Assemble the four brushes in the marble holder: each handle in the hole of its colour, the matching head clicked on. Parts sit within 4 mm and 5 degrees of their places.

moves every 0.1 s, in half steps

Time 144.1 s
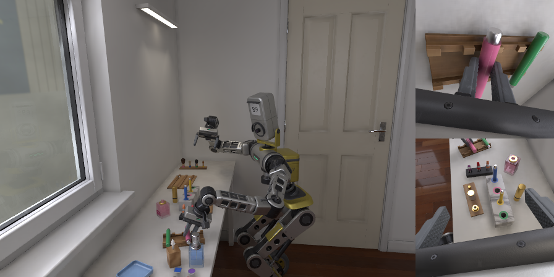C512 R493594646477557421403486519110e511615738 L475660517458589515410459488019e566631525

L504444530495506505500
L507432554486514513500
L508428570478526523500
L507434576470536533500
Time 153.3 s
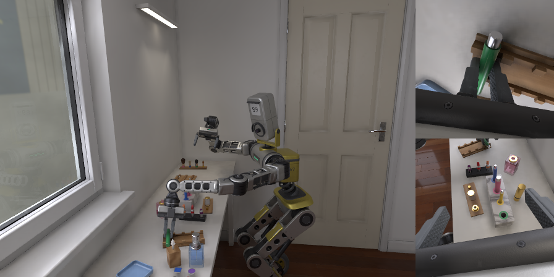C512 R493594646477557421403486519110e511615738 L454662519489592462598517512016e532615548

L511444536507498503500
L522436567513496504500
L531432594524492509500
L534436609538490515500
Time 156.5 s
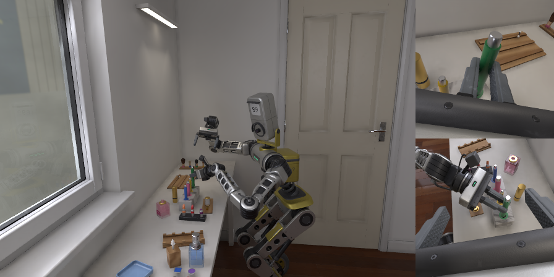C512 R493593646477557421403486519110e511615738 L473634635432536563568500573016e544641542

L494516499
L498520500
L500524500
L500538500
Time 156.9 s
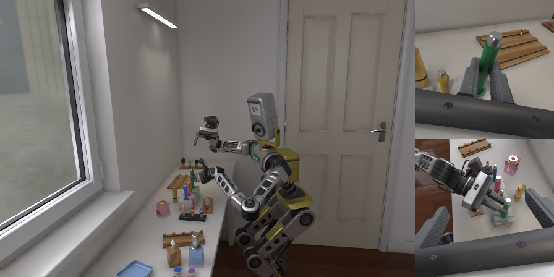C512 R493594646477557421403486519110e511615738 L472639635432536563568500573016e545643542

L500550498
L500544498
L502528500
L502514502
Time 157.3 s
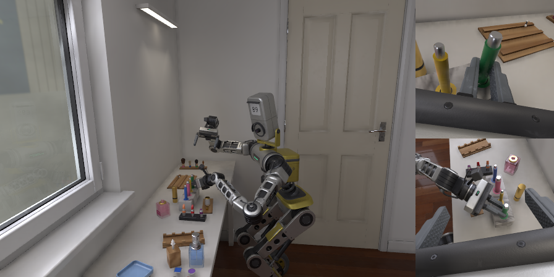C512 R493594646477557421403486519110e511615738 L473647635431536563568500573016e548648543

hold
hold
L500502500500500498516
L500500500
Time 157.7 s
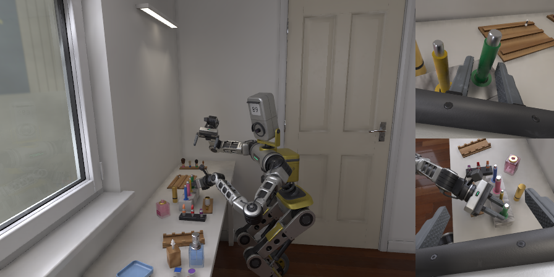C512 R493594646477557421403486519110e511615738 L473647635432536563568500573032e549648543

hold
hold
hold
R502498518500500500460 L511492492
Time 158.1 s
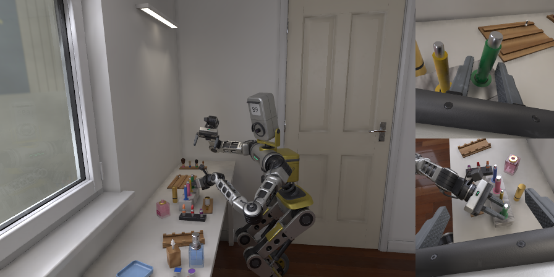C512 R493594646477557421403486519105e511615738 L473647635432536563568500573032e548648543

R504500542500504500460 L521482482
R505512576501512496460 L529468472
R505528605505520493460 L530456465e523464463
R504540622506530489474 L531448461
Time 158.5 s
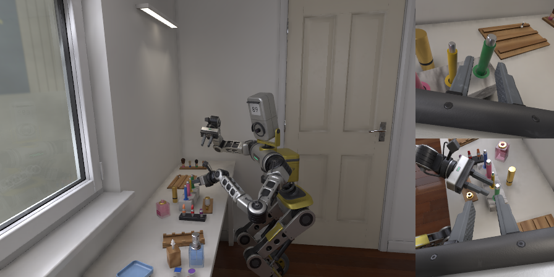C512 R494597664470559425405489529023e519618750 L479639628432536563568500573032e552643537

R505546626505538487500 L530440457
R503550626507540486500 L528428445
R503550626507540486500 L523416434
R503546614508536488500 L514418430
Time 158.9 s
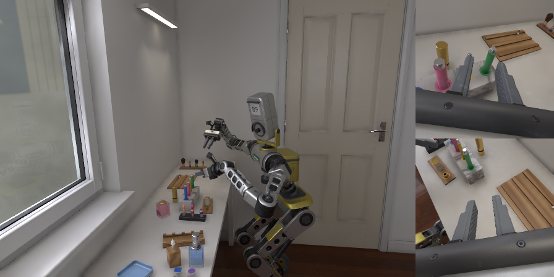C512 R494608690456565438417496555023e544619769 L484623616431536563568500573032e560632528

R504542601508532490500 L507426435
R503542597506530489500e657412530 L499430433
R503544606506532489500e648414507 L496426427
R503546616506534491500e629434490 L494422420
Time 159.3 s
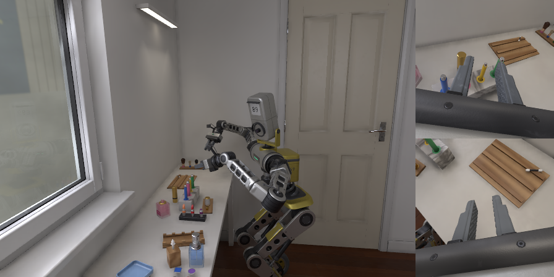C512 R495617712449571452431499572023e576603777 L484607601432536563568500573032e567624523

R506550621504528491500e605458483 L497418413
R506552623503518493500 L500416408
R506556621 L504418409
R508556619502502500500 L508428417
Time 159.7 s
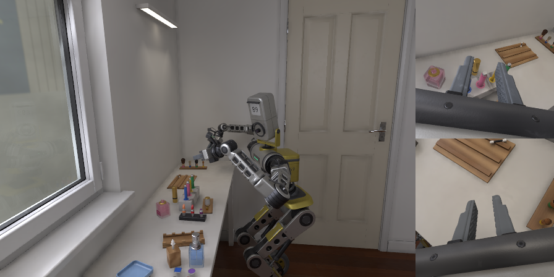C512 R496628738447574459439501580023e594597773 L485590582432536563568500573032e570619522

R508556619 L508448437
R505558617 L506466460
R503560614 L503486483
R502558602
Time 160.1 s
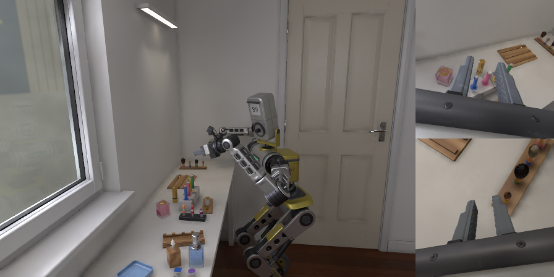C512 R497640762446574459440501580023e598600773 L486584574432536563568500573032e570616521

R498548572
R496534542
R497516517
R499504506 L500500500
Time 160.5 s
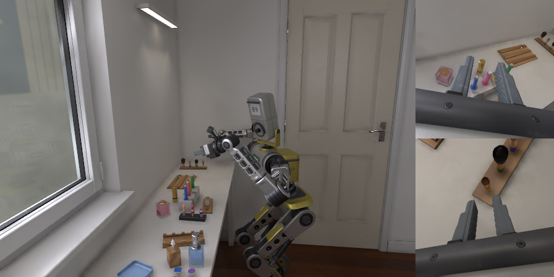C512 R496646770446574459439500580023e595602774 L486584574432536563568500573032e570616521

R500500500
hold
hold
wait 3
R493508497
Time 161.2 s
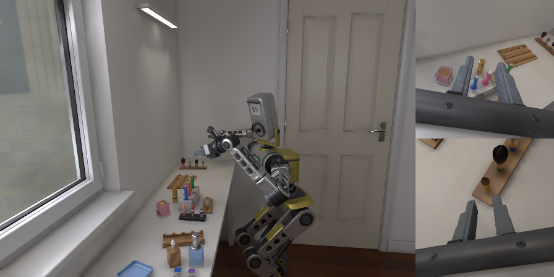C512 R496646770447574459440500580023e595602774 L486584574432536563568500573032e570616521

R484520493
R473536485
R463548479
R460550475
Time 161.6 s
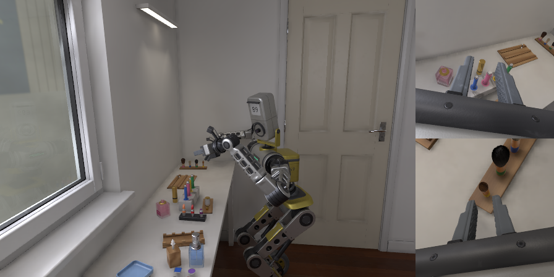C512 R491653767447574459439500580023e590603775 L486584574432536563568500573032e570616521

R467546476
R478534482
R485520489
R493508495
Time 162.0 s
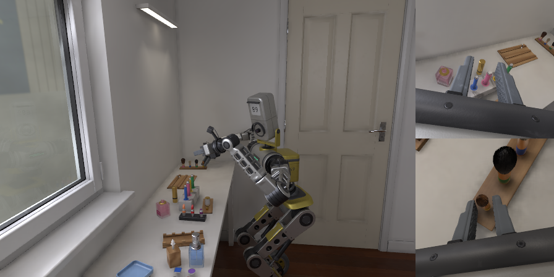C512 R485661763447574459439500580023e585605776 L486584574432536563568500573032e570616521

hold
hold
R500500500500500500477
hold
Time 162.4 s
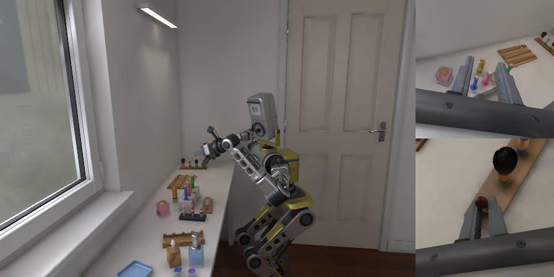C512 R485661763447574459440500580011e585605777 L486584574432536563568500573032e570616521

hold
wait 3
R500484500
R501470494
R500462469e506498499
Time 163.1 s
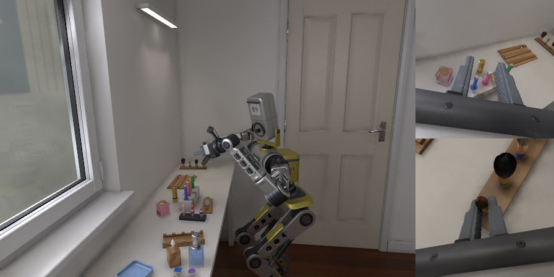C512 R485658763446574459440500580011e585605776 L486584574432536563568500573032e570616521

R498462441500498500500e504500499
R494460411500494500500
R494460391500490500500
R494464381500484500500
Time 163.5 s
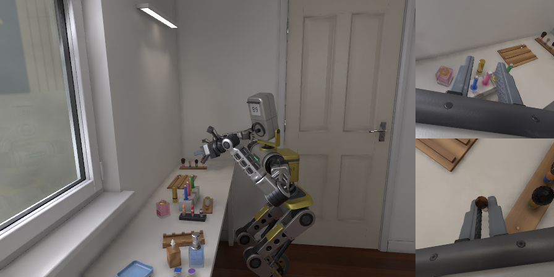C512 R484650746448574458437500577011e585604776 L486584574432536563568500573032e570616521

R496468380500480500500
R496470380500478500500
R498470380498478500500
R498470380498478500500
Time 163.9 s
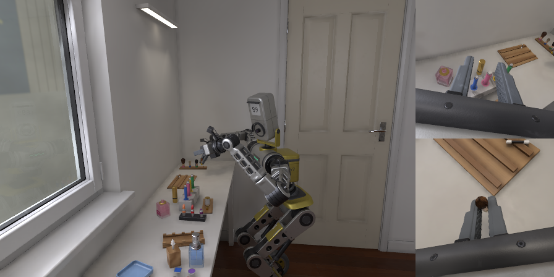C512 R484644723454575452427500568011e574607777 L486584574432536563568500573032e570616521

R498470380500478500500
R496472380500478500500
R496472380498478500500e391536473
R496472378498478500500e388528461
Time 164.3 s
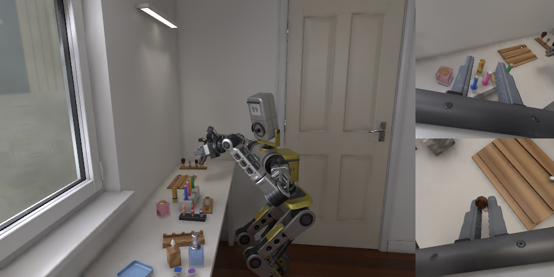C512 R484637695464574444416500554011e553616774 L486584574432536563568500573032e570616521

R498474378500480500500
R498476380500480500500
R498476380500478500500
R496476380498478500500
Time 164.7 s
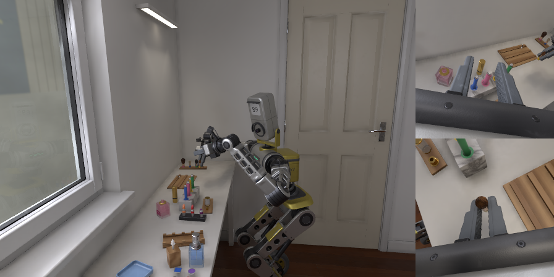C512 R483631669473575439408500540011e529619760 L486584574432536563568500573032e570616521

R496476380498478500500
R496478380498480500500
R498480380500484500500
R497482382500488502500
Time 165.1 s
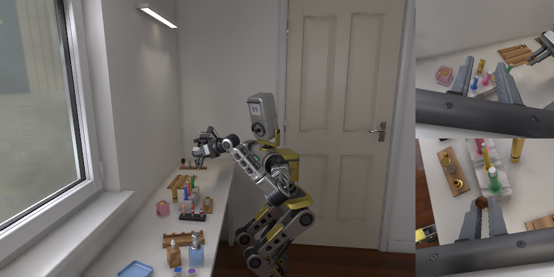C512 R483627643483575436404501527011e512618740 L486584574432536563568500573032e570616521

R497486393498492502500e455476409
R496494419498496500500 Le502498500
R496502450498498500500
R498502478
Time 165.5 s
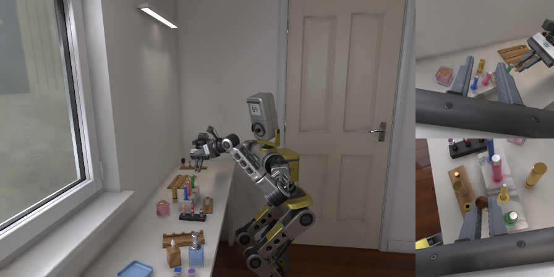C512 R482625625485574435403500522011e506614725 L486584574432536563568500573032e570616521

hold
hold
hold
R500500500
R498500498
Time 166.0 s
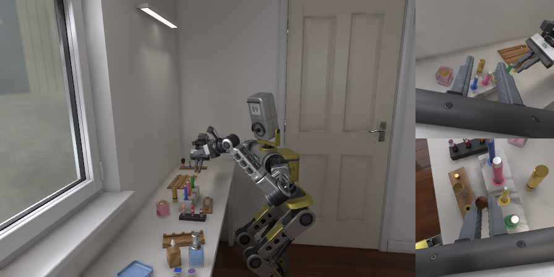C512 R482626625485574434403500522011e505614725 L486584574432536563568500573032e570616521

R487500495
R475500489
R462504481
R454506477
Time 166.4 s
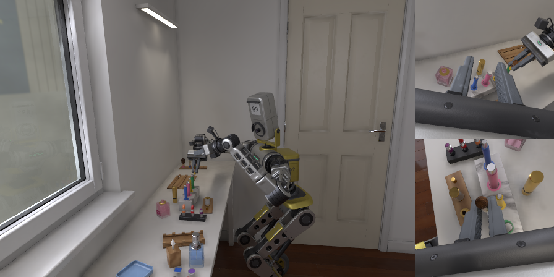C512 R477626622485574435402500522011e504614721 L486584574432536563568500573032e570616521

R462512481
R475518489
R489518496
R496516499
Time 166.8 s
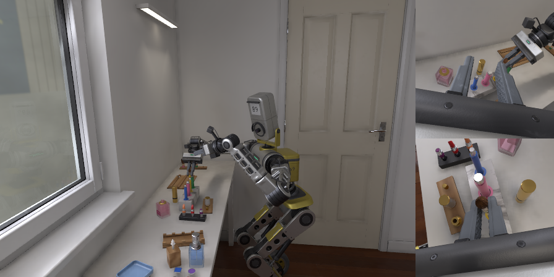C512 R471629619485574435402500522011e504616718 L486584574432536563568500573032e570616521

R500514500
R500514500
R500512502
hold
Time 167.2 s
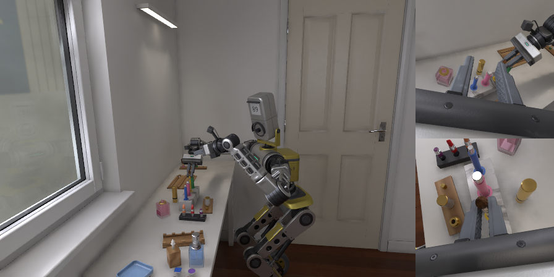C512 R471631619485573434403500522011e504617718 L486584574432536563568500573032e570616521

hold
hold
R500516500504500497500
R500526500505500497500
R502534502
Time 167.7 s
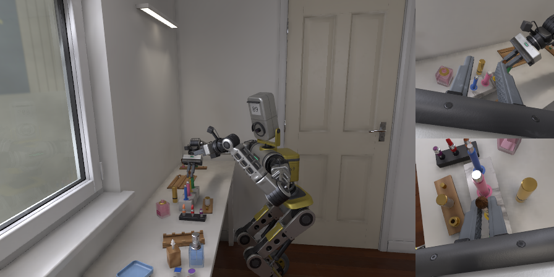C512 R471631619485574434403500522011e504617718 L487584574432536563568500573032e570616521

R502540502508500498500
R500544502509500496500
R498540502
R498542502
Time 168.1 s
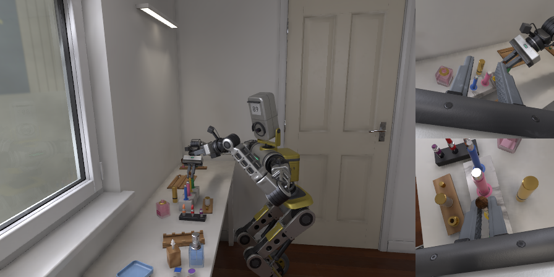C512 R471633619484574434403499522011e504618718 L487584574432536563568500573032e571616521

R498540502
R500530500507500496500
R498518500505500497500
R498512500504500497500
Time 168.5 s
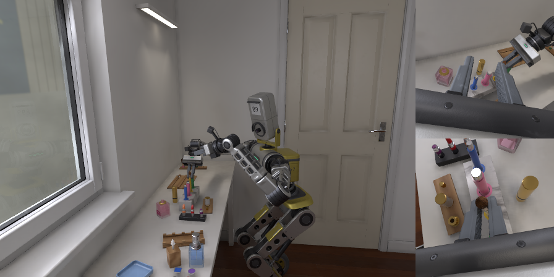C512 R471633620485574434402500522011e504618719 L487584574432536563568500573032e571616521

R500506500
hold
R500506500
hold
R500506500
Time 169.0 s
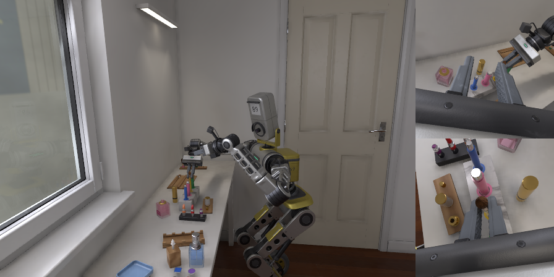C512 R471632619485574435402500522011e504618718 L486584574432536563568500573032e570616521

R500506500502500500512
R500504500
R500498500500500500500
hold
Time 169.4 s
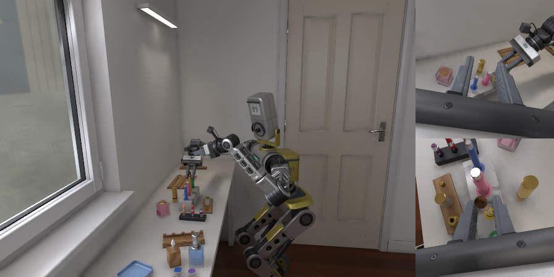C512 R471633619485574435403500522023e504618718 L486584574432536563568500573032e570616521

hold
hold
hold
hold
R502486512
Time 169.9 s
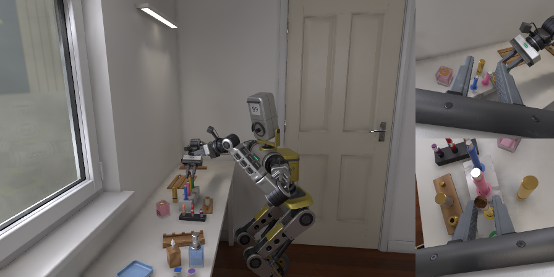C512 R471632620485574435402500522023e504617718 L486584574432536563568500573032e570616521

R506472527500502500512
R509462553500506500500
R510462580500514500500
R509474606500530500500
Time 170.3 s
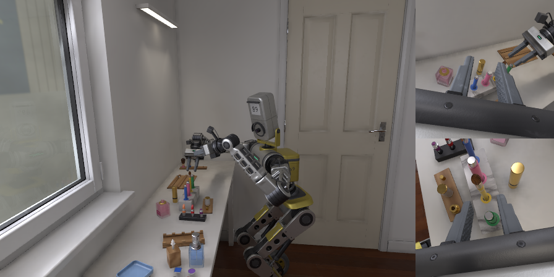C512 R473625633480574436405500530035e506615727 L486584574432536563568500573032e570616521

R506490621500546500500
R505502626500560500500
R503510624500570500500
R502514622500574500500
